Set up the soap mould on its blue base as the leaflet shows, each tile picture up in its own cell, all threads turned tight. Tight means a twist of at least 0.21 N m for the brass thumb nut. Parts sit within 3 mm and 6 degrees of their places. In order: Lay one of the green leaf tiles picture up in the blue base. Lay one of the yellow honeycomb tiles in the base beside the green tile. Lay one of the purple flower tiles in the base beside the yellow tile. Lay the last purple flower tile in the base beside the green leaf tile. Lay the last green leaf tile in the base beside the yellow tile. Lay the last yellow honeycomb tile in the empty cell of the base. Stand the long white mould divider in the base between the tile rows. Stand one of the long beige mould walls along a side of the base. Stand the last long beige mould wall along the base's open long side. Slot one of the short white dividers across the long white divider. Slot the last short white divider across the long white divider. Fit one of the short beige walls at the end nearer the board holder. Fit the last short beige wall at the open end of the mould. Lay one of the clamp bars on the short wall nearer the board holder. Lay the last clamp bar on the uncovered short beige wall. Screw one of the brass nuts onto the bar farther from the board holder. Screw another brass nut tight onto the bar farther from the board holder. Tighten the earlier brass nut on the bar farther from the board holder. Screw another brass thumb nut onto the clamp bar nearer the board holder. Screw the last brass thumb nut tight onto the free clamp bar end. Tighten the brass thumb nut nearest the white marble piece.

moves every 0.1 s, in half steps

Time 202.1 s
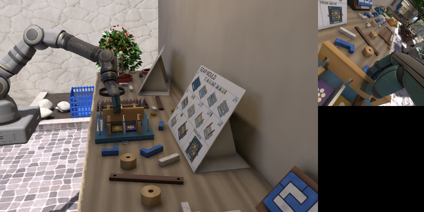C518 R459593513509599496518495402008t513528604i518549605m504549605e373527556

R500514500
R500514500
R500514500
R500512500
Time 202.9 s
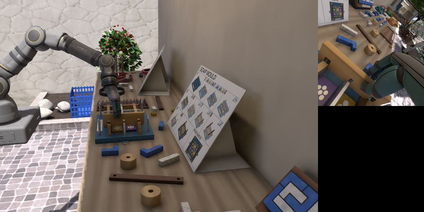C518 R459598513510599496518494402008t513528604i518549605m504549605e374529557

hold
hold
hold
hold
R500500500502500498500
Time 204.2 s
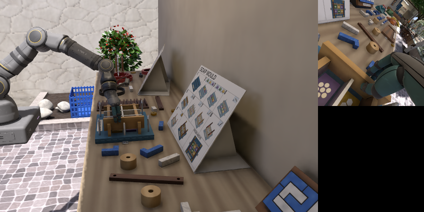C518 R459602513511599496518494402008t513529604i518549605m504549605e375530558

R500512500
R502512500
R502512500
R500512500
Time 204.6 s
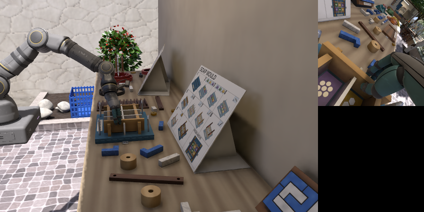C518 R459604513511599496518494402008t513529604i518549605m504549605e376531558

R500512500
R500512500
R500510498
R500508498
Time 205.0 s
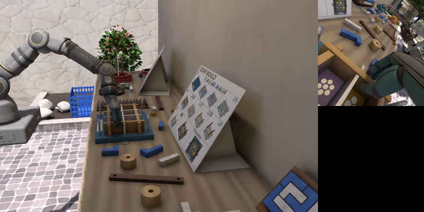C518 R459607513511599496518494402008t513529604i518549605m504549605e376531559

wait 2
Rt499501501i499500500m499500501
Ri499500500m500500501
Rt500500499i500501500m500500499
Rt501500499m501501499
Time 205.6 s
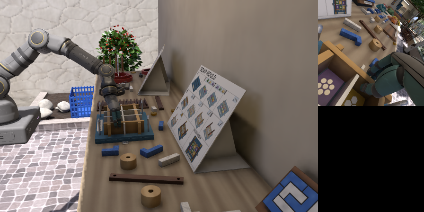C518 R459607513511599496518494402010t513527604i518550606m504550605e376531559

Rt501499499i501502500m500502499
Rt500498500i500502500m500503500
Rt500497500i500503500m500503500
Ri500504500m500503500
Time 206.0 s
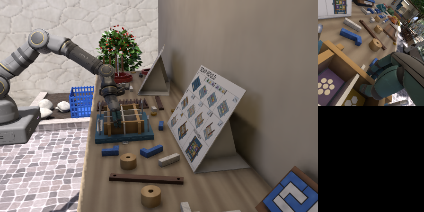C518 R459607513511599496518494402015t513525604i518553606m504553605e376532559

Rm500503500
hold
R500496500i499501500m499501501
R500480500
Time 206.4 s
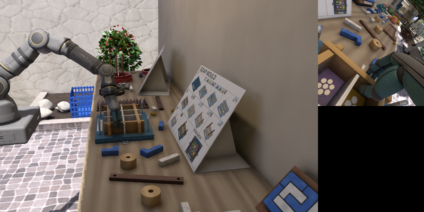C518 R459607513511599496518494402019t513524604i518555606m504555605e376531559

R501458504500498500500
R506430517498490502500t500499501
R510416535498480502500
R516428556497468505500
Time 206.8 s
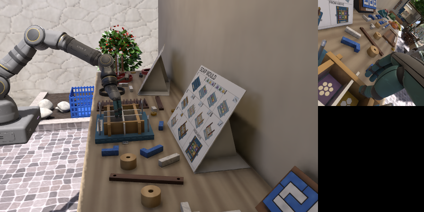C518 R460595517511599497525494403020t513523605i517555606m503555605e373528558

R517454570497462505500
R521482577497456505500
R522496581497456505500
R522502581497454505500
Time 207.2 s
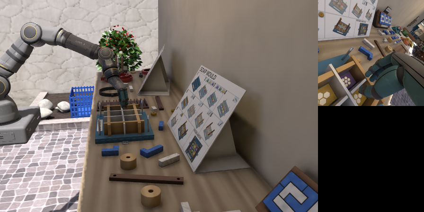C518 R463592530509600497549493413020t513523605i517555606m503555605e369525559

R522504581497456505500
R522504581499454504500
R522504581499454504500
R522504581499454504500
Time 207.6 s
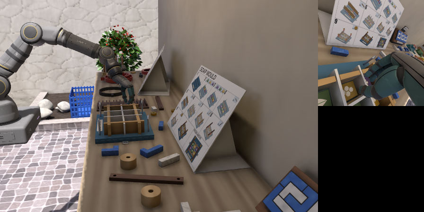C518 R467592545507600497571493430020t513523605i517555606m503555605e368524560

R522504581499456504500
R522504581499456504500
R521504579499456504500
R522504581501454504500
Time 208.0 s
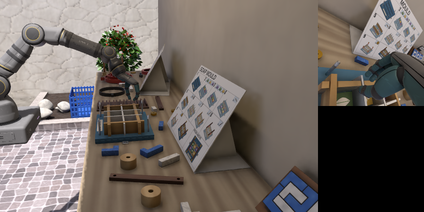C518 R470593559504600498587495451020t513523605i517555606m503555605e369525561

R522504581501454504500
R522504581501454504500
R522504581501454504500
R521504579501456504500
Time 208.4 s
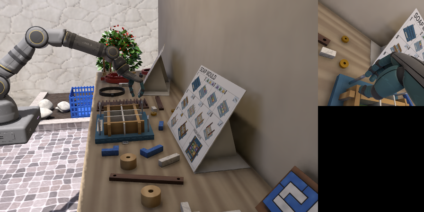C518 R474594574502600499597497477020t513523605i517555606m503555605e372528560

R521504579501456504500
R521504577501456504500
R520504571500458502500
R517502558502466502500
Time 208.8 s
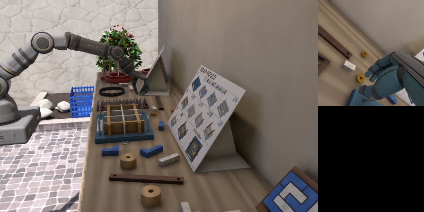C518 R477595587500600499600500503020t513523605i517555606m503555605e377533560

R511500543502476502500
R507500523502486502500
hold
hold
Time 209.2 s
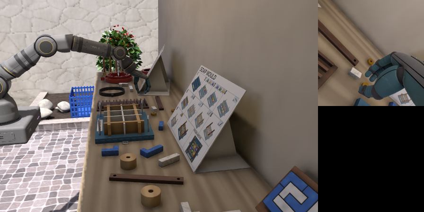C518 R478595592500600500599500511020t513523605i517555606m503555605e380536560

hold
hold
B505506500
B514516500
B525528500
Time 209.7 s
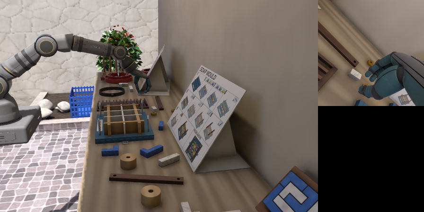C518 R479594593500600500599500511020t513523605i517555606m503555605e381536562

B533538501
B539544501
B540546501
B538543500
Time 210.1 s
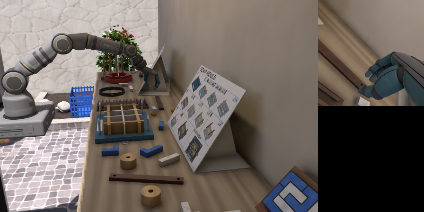C518 R491595613500600500599500511020t513523605i517555606m503555605e393536581

R500498498 B531536500
B522525500
B511512500
hold
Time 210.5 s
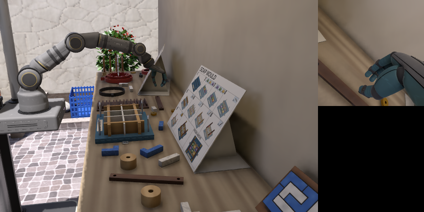C518 R499595627500600499599501511020t513523605i517555606m503555605e400536594

hold
hold
hold
hold
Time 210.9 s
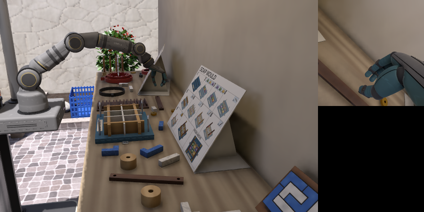C518 R499595626500600500599500511020t513523605i517555606m503555605e400536593

hold
R500516500i500501500m500501500
R502536500t500494500i500506500m500507500
R502566502t500493500i500507500
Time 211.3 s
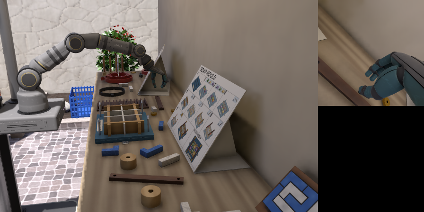C518 R499599626500600500599500511025t513520605i517558606m503559605e401536594

R504584501
R502592502
R502592502
R502574500
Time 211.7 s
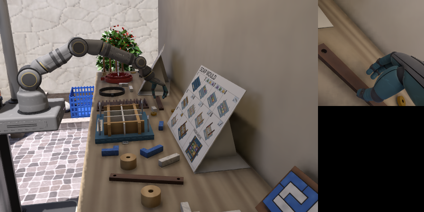C518 R499614626500600500599500511033t513516605i517562606m503562605e403541595

R502554500
R500528500
R500512498
hold
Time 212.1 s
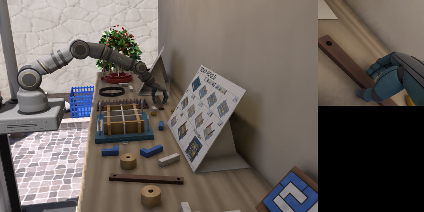C518 R499620626500600500599500511033t513516605i517562606m503562605e405545596

hold
hold
Rt501508500i500494500m500495500
Rt501510500i500493500m500492500
Ri500492500m500492500
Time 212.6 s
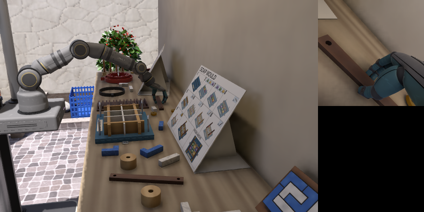C518 R500620626500600500599500511022t514523605i517557606m503557606e405545596

Ri500494500m500494500
Rt500506499i500492499m501492499
Rt501510498i500490499m501490498
Rt501512497i500491498m501489496
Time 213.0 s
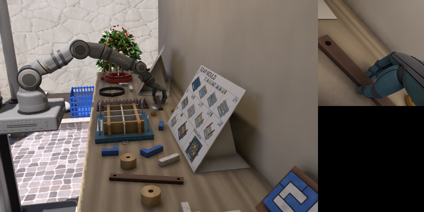C518 R500619626500600500599500511019t514521606i518553606m504553606e405544596

Rt500514497m500489495
Rt500516496m500491495
Rt499518496
hold
R500500500
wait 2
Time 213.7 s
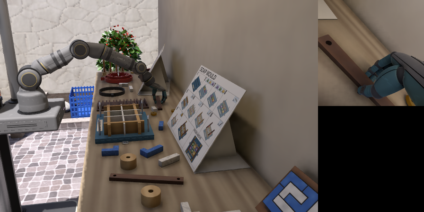C518 R499619626500600500599500511019t514521606i518553606m503552605e405544596

hold
R500478498
R500450498
R496412493500504498500
R489390486500510500500
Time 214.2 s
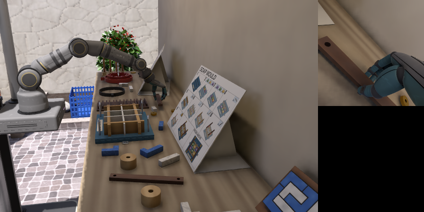C518 R499613626500600500599500511019t514521606i518553606m503552605e403541596

R477386470500522500500
R466398454500532500500
R458428439500542500500
R453456434500546500500
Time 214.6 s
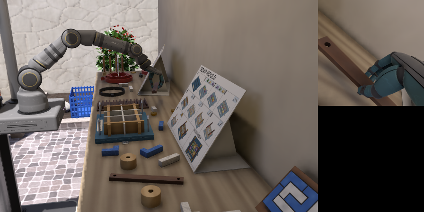C518 R494595620500600500600500495019t514521606i518553606m503552605e395530595

R453480433500548500500
R451492433500548500500
R450496431500548500500
R450498431500548500500
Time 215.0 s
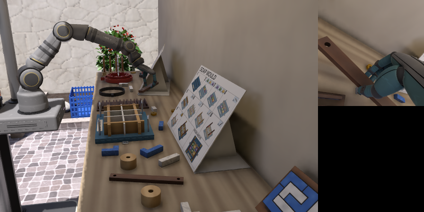C518 R486593608501600500594499466019t514521606i518553606m503552605e387524596

R451498433500548500500
R451498433498548502500
R453496433498548502500
R453496433498548502500
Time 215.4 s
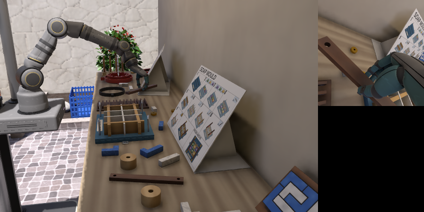C518 R478592596500600500581500441019t514521606i518553606m503552605e381520596

R453496433500548500500
R451498433500548500500
R451498433500548500500
R451498433500548500500
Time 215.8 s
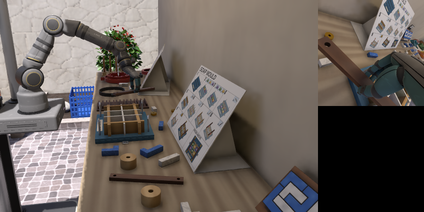C518 R469592585501600500560500420019t514521606i518553606m503552605e378518595

R453496433498548500500
R453496433498548500500
R453496434500546502500
R456498440500542502500
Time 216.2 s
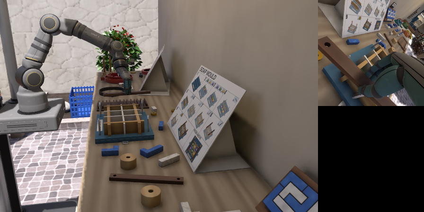C518 R461591573501600500535499406019t514521606i518553606m503552605e376516593

R465498450500534500500
R474498465500526500500
R485498479500516500500
hold
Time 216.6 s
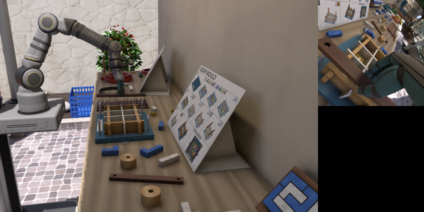C518 R456591566501600500518500402019t514521606i518553606m503552605e375515592

hold
hold
R502508498502496500500
R499516496503494497500
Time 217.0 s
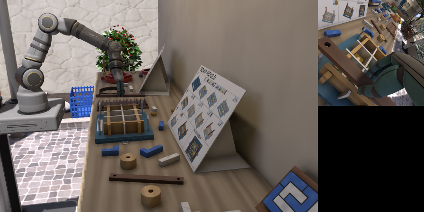C518 R455592566501600500518500402019t514521606i518553606m504552605e375515592

R499522496505494495500
R499522496505496495500
hold
R502506498502498500500
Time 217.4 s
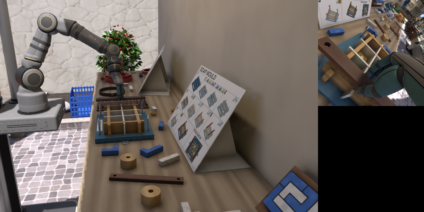C518 R455595565503600503520502402019t514521606i518553606m503552605e374515591

hold
hold
hold
R500502498
R500504498502500498500
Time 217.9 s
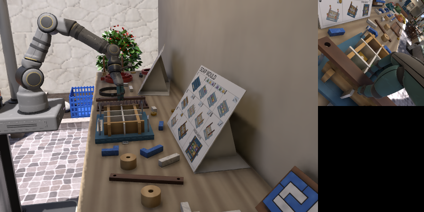C518 R455595565503600503521502402019t514521606i518553606m504552605e374515591

R500506498
R500508500
R500508500
R500510500
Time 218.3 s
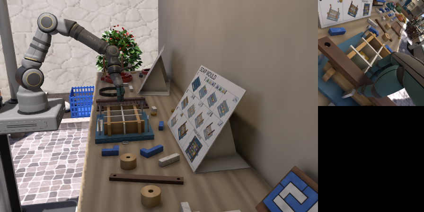C518 R455597565504600504521503402019t514521606i518553606m504552605e375515591

R502510498
R502512498
R502512498
R500512500
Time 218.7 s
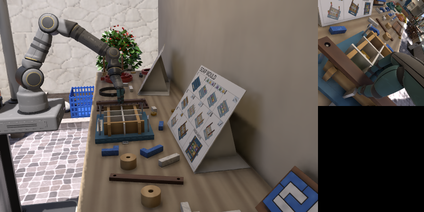C518 R455599565504600504521503402019t514521606i518553606m503552605e375516592

R500510500
R500510500
R500512500
R500512498
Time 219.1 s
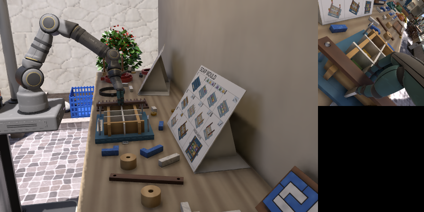C518 R455601565504600504521503402019t514521606i518553606m503552605e376516592

R502510498
hold
hold
R500502500
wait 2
Rt499503499i500497499m500500501
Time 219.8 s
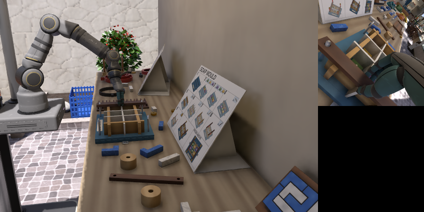C518 R455602565504600504521503402020t513520606i518553606m503553606e377516593

Rt500499500i500499500m500499500
Ri500501500m500501500
Rt500499500i500502500m500501499
Rt500499500i500503500m500502500
Rt500498500i500503500m500503500
Rt500495499i500508499m500508500
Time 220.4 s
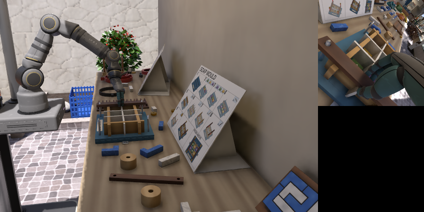C518 R455602565504600504521503402026t514518606i518556606m503556606e377517593

Rt499496499i500509499
Rt499499499i500506499m500505500
Ri500501500
Rt500502499
hold
R501488496
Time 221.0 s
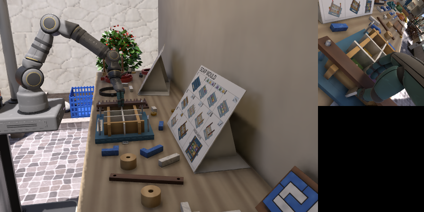C518 R455602565504600504521503402033t513517604i518562605m503562605e377517593

R503468493
R504452472500504500500
R510446443500508502500
R515458409498514502500
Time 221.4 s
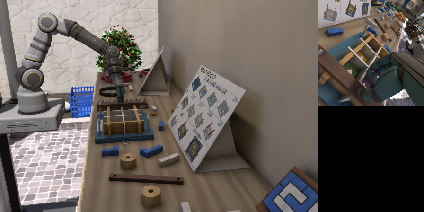C518 R456595561504600504519503402032t513517604i518562605m503562605e375515590

R520482385498516502500
R522504375498516502500
R523516368498516502500
R523518368498518502500
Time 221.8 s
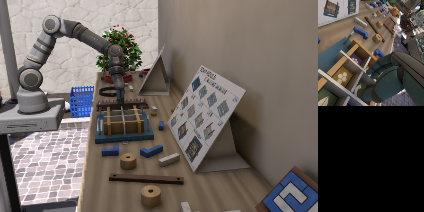C518 R460594541502600503510503401032t513517604i518562605m503562605e383519587

R523520368498518502500
R523518370498518502500
R523518370497516503500
R521518373496516501500
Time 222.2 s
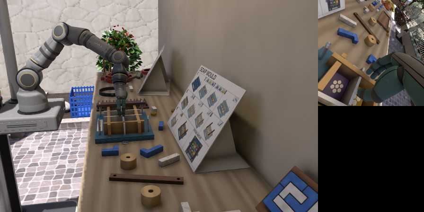C518 R464597518500600502499502400032t513517604i518562605m503562605e395527580

R520518377496516501500
R518516394498514500500
R513512417498512500500
R509506447
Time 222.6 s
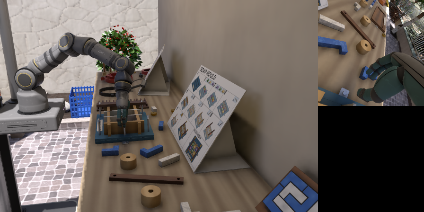C518 R467600499499600501490501401032t513517604i518562605m503562605e404537569

hold
hold
hold
hold
R500500500
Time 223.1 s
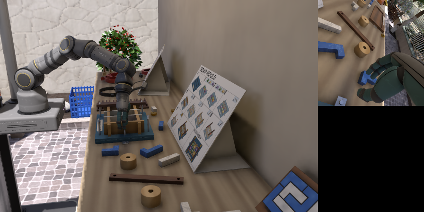C518 R468601496500600500489500401032t513517604i518562605m503562605e405539566

hold
hold
R500500502
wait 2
R500498500
hold
B500499500
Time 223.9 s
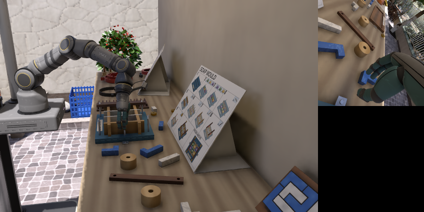C518 R468601496500600500489500401032t513517604i518562605m503562605e405539567

B501493500
B503482500
B506468501
B508455501
